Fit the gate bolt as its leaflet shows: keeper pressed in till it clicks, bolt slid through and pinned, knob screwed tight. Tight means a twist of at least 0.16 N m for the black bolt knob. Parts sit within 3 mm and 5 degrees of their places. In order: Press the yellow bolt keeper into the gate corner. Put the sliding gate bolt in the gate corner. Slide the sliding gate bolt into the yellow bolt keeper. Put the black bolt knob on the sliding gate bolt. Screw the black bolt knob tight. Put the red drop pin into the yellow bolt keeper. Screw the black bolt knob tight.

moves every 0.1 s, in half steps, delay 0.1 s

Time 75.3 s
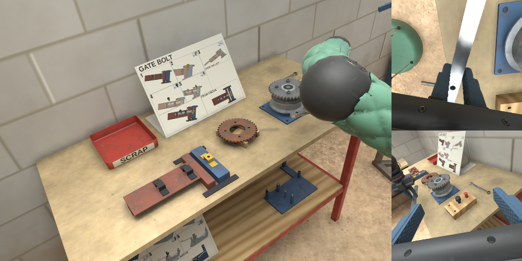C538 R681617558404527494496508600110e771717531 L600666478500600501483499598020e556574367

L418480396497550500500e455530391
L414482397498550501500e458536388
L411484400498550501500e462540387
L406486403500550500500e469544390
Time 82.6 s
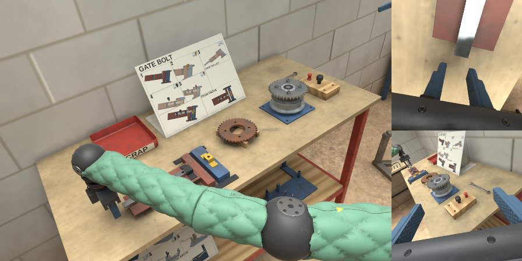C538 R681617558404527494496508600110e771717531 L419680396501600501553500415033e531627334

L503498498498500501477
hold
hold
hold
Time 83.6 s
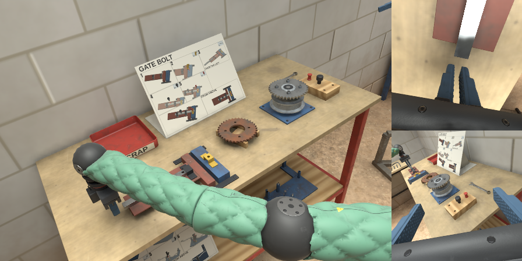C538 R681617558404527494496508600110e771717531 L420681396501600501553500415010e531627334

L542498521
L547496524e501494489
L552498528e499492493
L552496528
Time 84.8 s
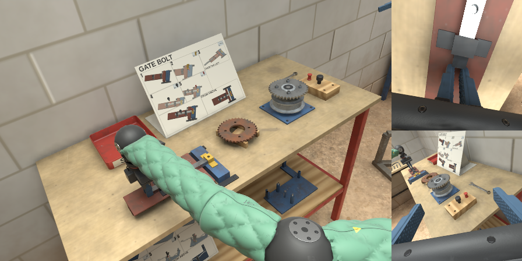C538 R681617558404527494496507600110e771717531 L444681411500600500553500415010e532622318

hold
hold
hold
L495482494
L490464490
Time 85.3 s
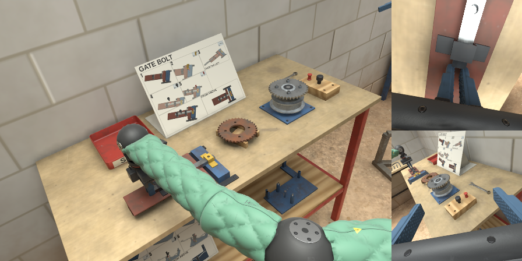C538 R681617558404527494496508600110e771717531 L445681412501600501553500415010e532622318

L494442492
L506430501500498500500
L528420516500494500500
L551416536500490500505e509462524
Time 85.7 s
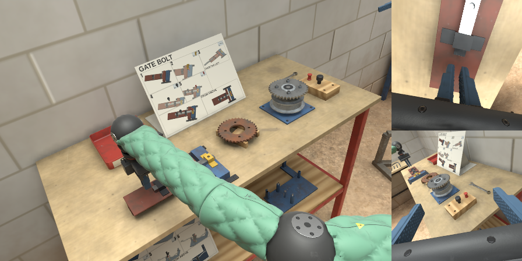C538 R681617557404527495496507600110e771717531 L445668412501600501554500416010e533616319

L574424551500488500500e509460524
L587436562500486500506
L593450567500484500500
L597460569500482500503
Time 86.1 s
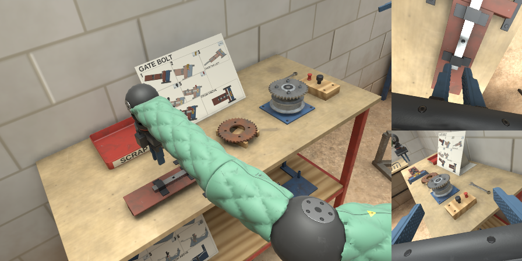C538 R682617558404527494496507600110e771717531 L458654422500600501561500421018e534609320

L600468569502482499500e506478536
L601470570502482499503e508476542
L603472572500482500500e507480548
L603476572500482500503e506482553
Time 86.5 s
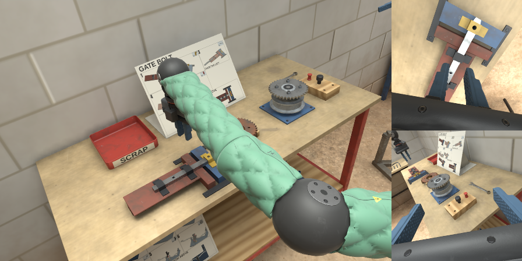C538 R681617558404527494496508600110e771717531 L480647438500600501571501430024e536602324

L604480574502482499500e507482558
L604484574500482497500e511484563
L601486570500482497500e512484564
L601488570500482500505
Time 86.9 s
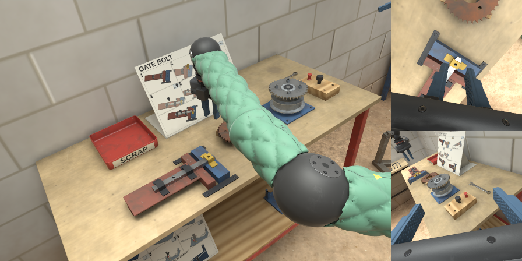C538 R681617558404527494496508600110e771717531 L502643455500600500580500440027e538597333

L601488570500482500500
L603492572502482499503
L604494574502482499500e522484580
L601496570500482500500
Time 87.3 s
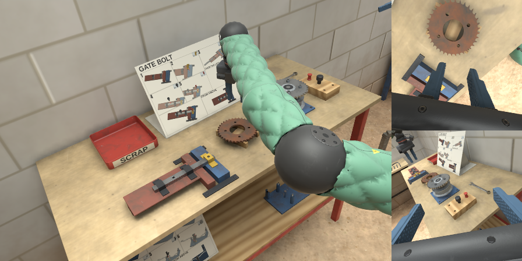C538 R681617558404527494496508600110e771717531 L524641472500600500588500452035e541593346

L603496572500482500500
L604500574500482500505
L601502570502482499500e534492588
L601502570502482499503e538490590
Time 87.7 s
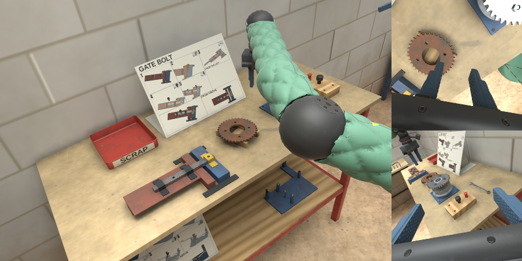C538 R681617558404527494496508600110e771717531 L549642491500600500594500466040e549587365

L603502572500482500500e543494593
L603506572500482500503e544500595
L601510570502482499500e546506594
L603512572503482500500e553504596
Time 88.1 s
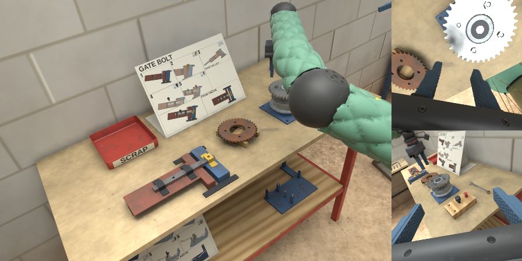C538 R681617558404527494496508600110e771717531 L568643505500600500597500478046e555585379

L603516572501482502500
L601518570500484500500
L601524570502482499500
L597528569502482499500
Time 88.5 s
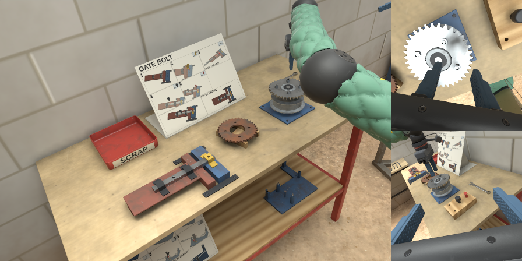C538 R681617558404527494496508600110e771717531 L593648524500600499600500493046e570585402

L596536567500484500500e571526594
L594544564500484500500
L576552552503486500500
L554554536503490500500
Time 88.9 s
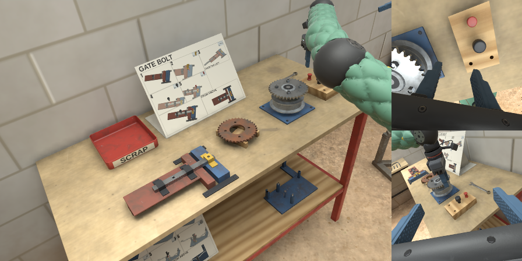C538 R681617558404527494496508600110e771717531 L611655538500600499600500504046e580588415

L530548519
L513536507
L504518499
L503504498
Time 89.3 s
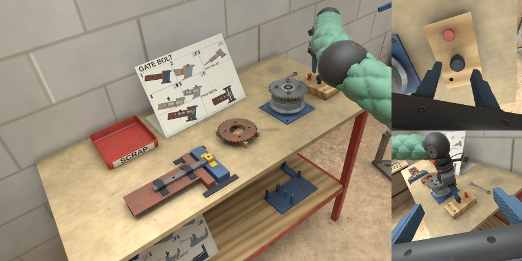C538 R681617558404527494496508600110e771717531 L618666544500600500600500509046e584594422

hold
L500496497500498500500
L500496497
hold
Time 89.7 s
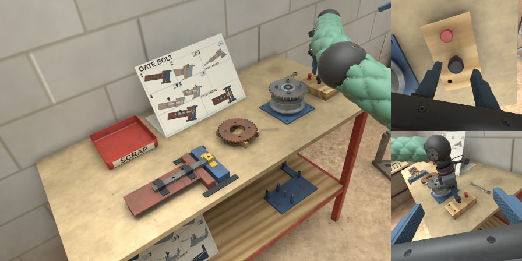C538 R682617558404527495496507600110e772717531 L619667544500600500600500509046e585594422

L500500497
L499512496500502500500
L498528494
L498534494
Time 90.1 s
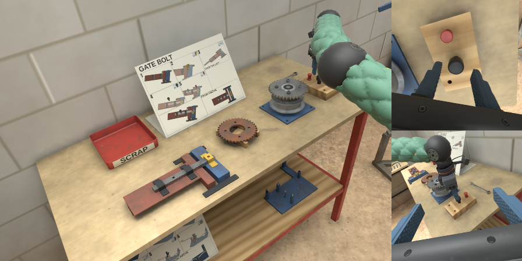C538 R681617558404527494496508600110e771717531 L619668544500600500600500509046e584595422

L499530496
L502516496
hold
hold
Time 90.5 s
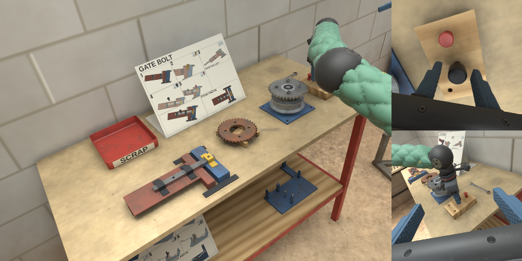C538 R681617558404527494496508600110e771717531 L619675544500600500600500509046e583598423

L500496497501500502460
L499496498500500500460
L500496497502500499460
L500498497502500499473
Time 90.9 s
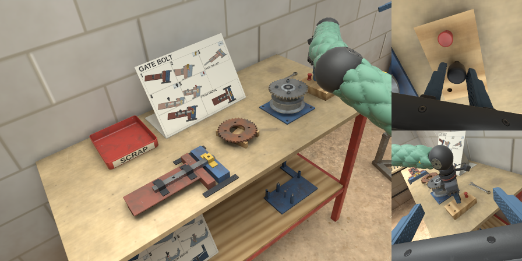C538 R681617558404527494496507600110e771717531 L619675544500600500600500509027e583598423

L500494497
L500484497
L500472497
L500466497
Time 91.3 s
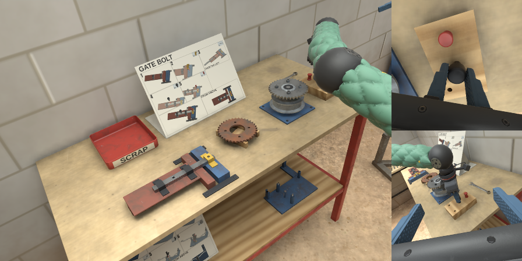C538 R681617558404527494496508600110e771717531 L619674544500600500600500509027e583597423

L499470496
L501482494
L500490497
hold
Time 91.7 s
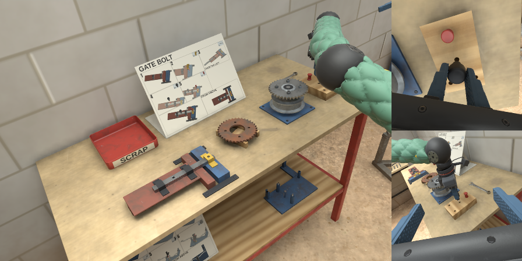C538 R681617558404527494496507600110e771717531 L619669543500600500600500509027e583595422

hold
L498476494500498500500
L491452489500494500500e511486501
L474428477501484502500
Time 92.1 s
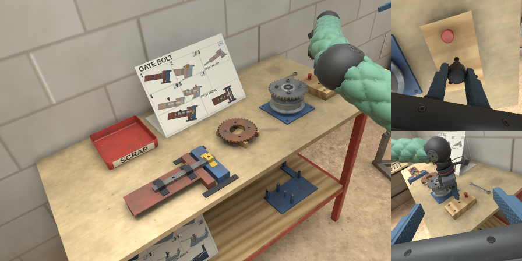C538 R681617558404527494496508600110e771717531 L618667544500600500600500509027e584594422

L455418462500474500500
L433422444500462500500
L413428431500450500500
L402438424500444500500
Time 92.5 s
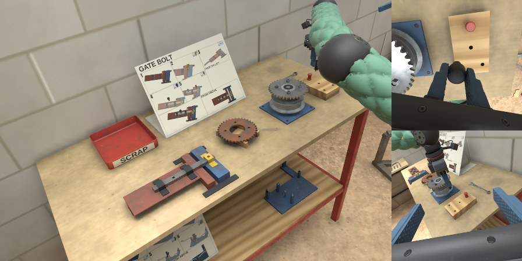C538 R681617557404527494496507600110e771717531 L609652536500600500596500528027e580584412

L400448421499442498500e464468434
L400460421499440498500e469468435
L400464421498440501500e469476435
L397470421498440501500e468484436
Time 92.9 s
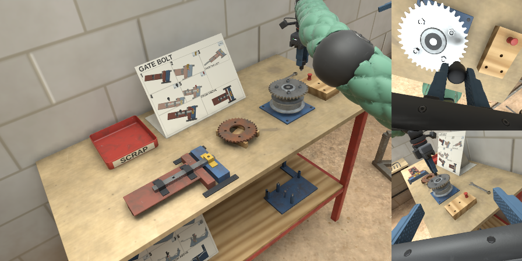C538 R681617557404527495496507600110e771717531 L588641520500600501575499566027e571574393

L394476418500438500500e468486434
L394480418500438500500e472488435
L396482416500440500500e477490439
L393484416500438500500
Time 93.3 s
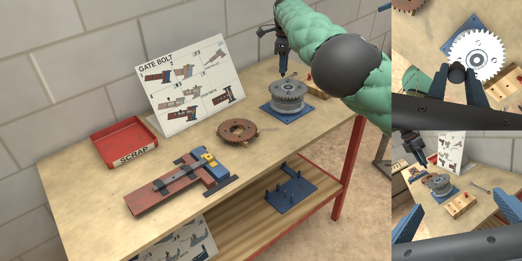C538 R681617557404527494496507600110e771717531 L562636500500600500532500595027e562567370

L397488418498440501500
L394492418498438501500
L394496418500438500500e483500452
L393500416500438500500e484502454
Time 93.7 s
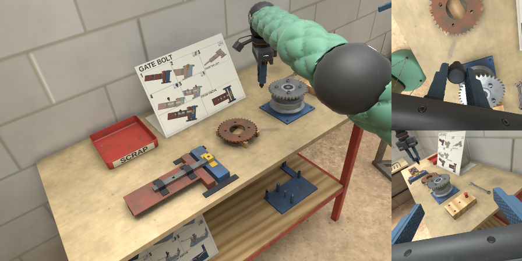C538 R681617558404527494496507600110e771717531 L539635482500600500486500599027e558565354

L397500418500440500500e473522455
L393504416500438500500e464538454
L392510415500438500500e460548455
L394512418500438500500e461550460
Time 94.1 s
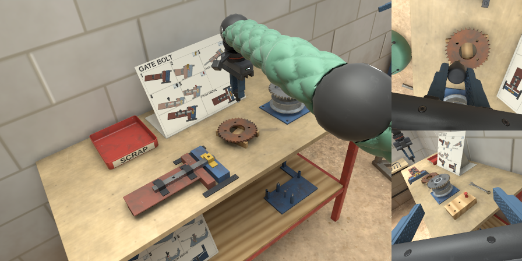C538 R681617557404527494496507600110e771717531 L517636464500600500443500582027e552571340

L396516419498438501500e462554464
L398520420498440501500e465554469
L397526418500440500500
L398534420500440500500e474546477
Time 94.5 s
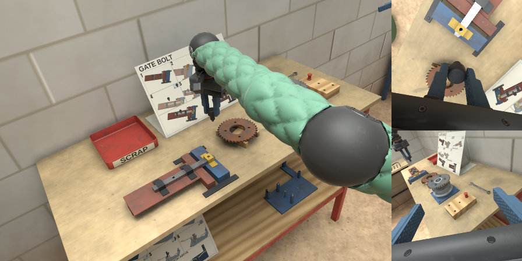C538 R681617558404527494496507600110e771717531 L497640449500600500415500552027e547578331

L401538423501442502500e471556479
L403550426501444502500e473556485
L413560431500450500500
L431568445498460501500
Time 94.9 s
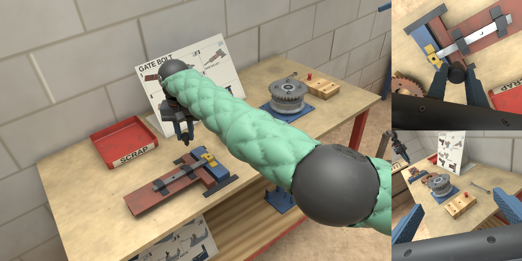C538 R681617557404527494496507600110e771717531 L475650432500600501401500511027e542588323

L453570460498472501500
L474560477500484500500
L489540489501492502500
L498520494
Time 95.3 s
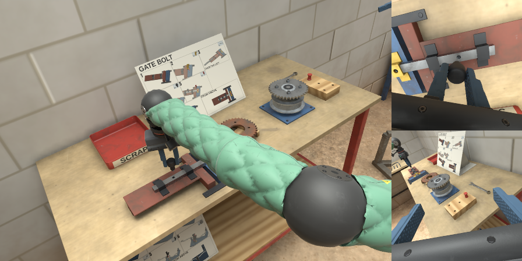C538 R681617558404527494496508600110e771717531 L464665423501600500401501488027e539595321

hold
hold
hold
L499506498
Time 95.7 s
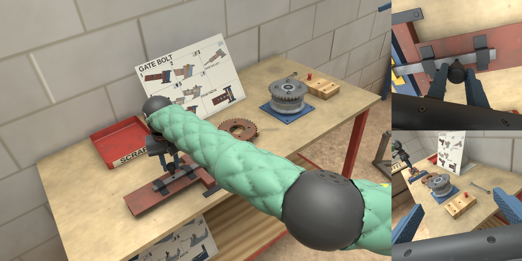C538 R681617558404527494496508600110e771717531 L463667423500600500401500486027e538596320

L500512500
L500514500
L500510497
L500510497
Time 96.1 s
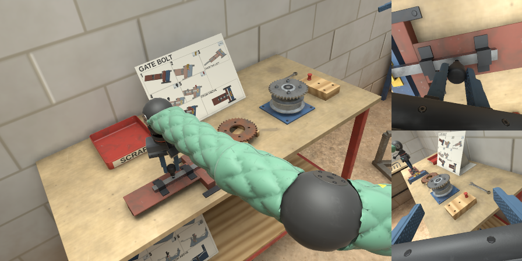C538 R681617558404527494496508600110e771717531 L463670423500600500401500486027e538597321

L500508497502508499500
L500504497500546500500e486540508
L500502497500588500500
L500502497500608500500
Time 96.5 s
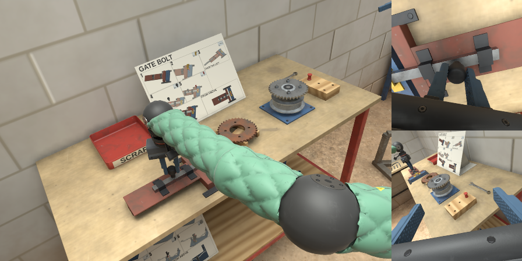C538 R682617558404527494496508600110e771717531 L463672423500600500400500500027e537600320

L500502497500608500500
L500502497500610500500
L502502496500610500500
L502502496500610500500e494522512
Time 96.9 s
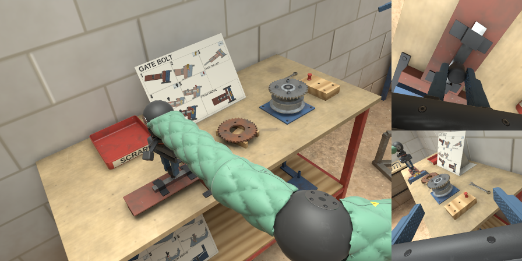C538 R681617558404527494496508600110e771717531 L463672423500600500432500573027e535606319

L502502496500610500500
L500502497500610500500
L500502497500612500500e494520515
L500502497500612500500
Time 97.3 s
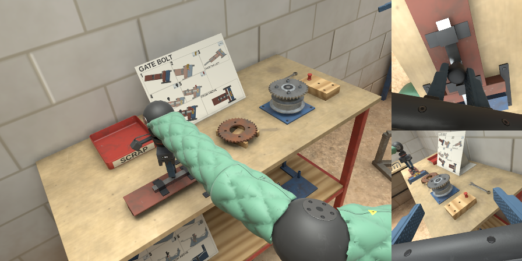C538 R681617558404527494496508600110e771717531 L463672423500600500507500600027e534609318

L500502497500610500500
L502502496500610500500
L502502496500608500500e496516514
L500502497500610500500
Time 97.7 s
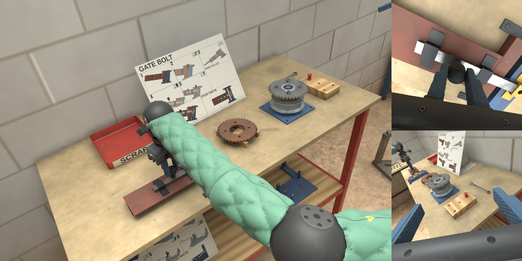C538 R681617558404527494496508600110e771717531 L463672423500600500585500553027e534612317

L500502497500610500500
L500502497501610502500
L500502497501610502500e496514514
L500502497500610500500
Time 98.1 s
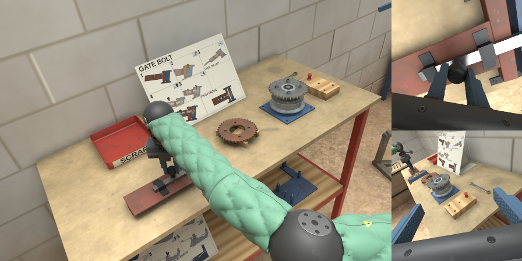C538 R681617558404527494496508600110e771717531 L463672423500600500599500484027e533615316

L500502497498612501500
L500502497501612502500
L500502497501610502500e496516514
L500502497500612500500
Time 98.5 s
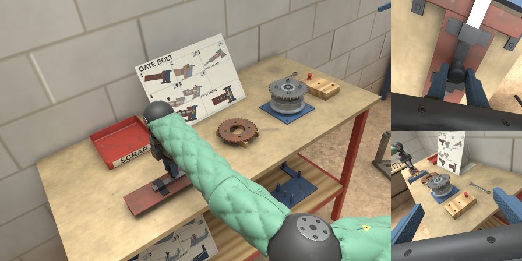C538 R681617558404527494496508600110e771717531 L463672423500600500547500412027e533617316

L500502497500612500500
L500502497500610500500e497514515
L500502497500610500500
L500502497500608500500
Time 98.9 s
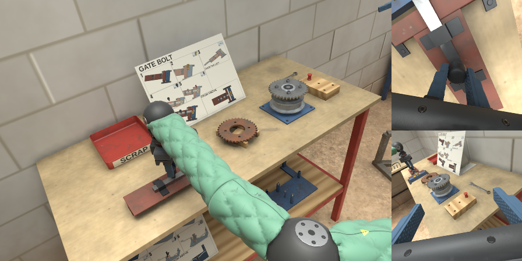C538 R681617558404527494496508600110e771717531 L463672423500600500466500406027e532619316

L500502497500580500500
L500502497500536500500
hold
hold
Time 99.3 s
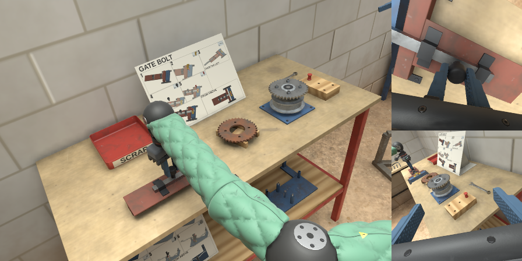C538 R681617558404527494496507600110e771717531 L463672423500600500428500431027e532621316

L500502497500500500510
L500502497500500500509
hold
hold
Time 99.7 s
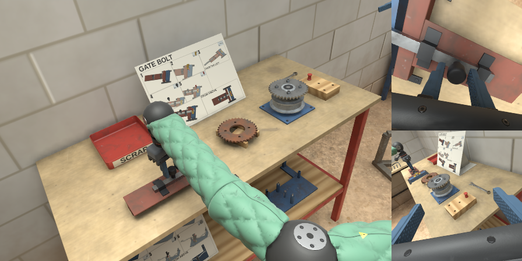C538 R681617558404527494496508600110e771717531 L463673423500600500428500431037e532621316

L503496498500486500500
L503496498500444500500e501496517
L500498497502406499500
L499496498501392502500
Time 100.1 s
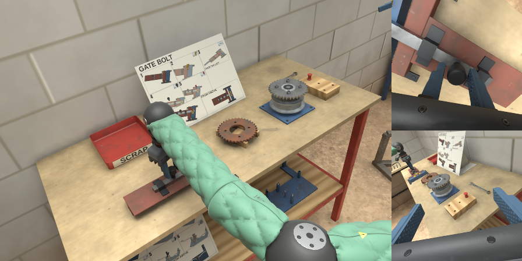C538 R681617558404527494496507600110e771717531 L463673423500600500442500418036e532620316

L500498497500390500500e501496514
L502498496500390500500
L500496497500388500500
L500496497500390500500e502494516
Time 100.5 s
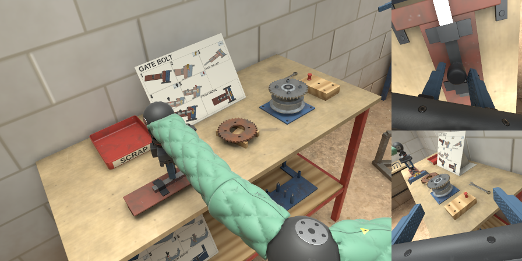C538 R681617558404527494496508600110e771717531 L463673423500600500521500402036e532618316

L500496497501386502500
L502496499501388502500
L502498496502390499500e501494517
L500498497502390499500
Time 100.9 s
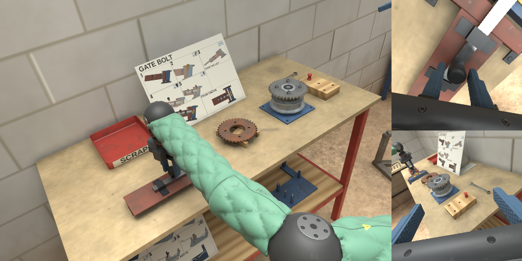C538 R681617558404527494496508600110e771717531 L463672423499600500587500451036e533616316

L500496497500390500500
L502496499500390500500
L502498496500390500500e501492517
L502498496500390500500
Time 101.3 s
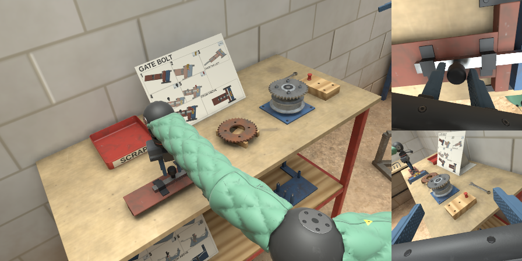C538 R681617558404527494496508600110e771717531 L463672423500600500595500531036e533613317

L500496497500388500500
L500498497500388500500
L500496497500388500500e503490520
L500496497500386500500
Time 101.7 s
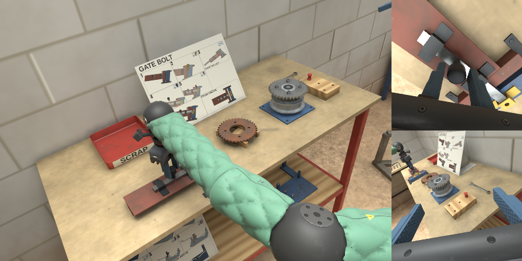C538 R681617558404527494496508600110e771717531 L463672423500600500541500591036e534611317

L500496497500388500500
L502498499500388500500
L500498497500388500500e503488520
L500496497500390500500
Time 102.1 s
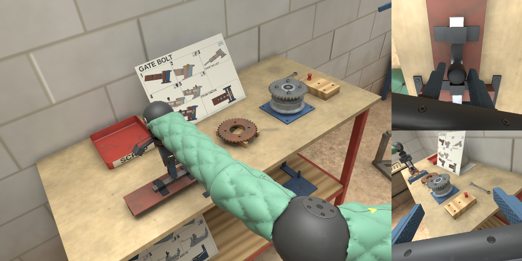C538 R681617558404527494496508600110e771717531 L463672423500600500450500586036e535606318

L500496497500390500500
L500498497500390500500
L500498497500402500464e503490523
L502498496500446500500
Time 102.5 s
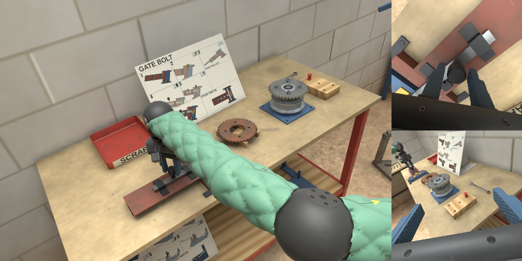C538 R681617558404527494496508600110e771717531 L463672423500600500405500530036e536604319

hold
hold
hold
hold
L502498499500514500500e493524513
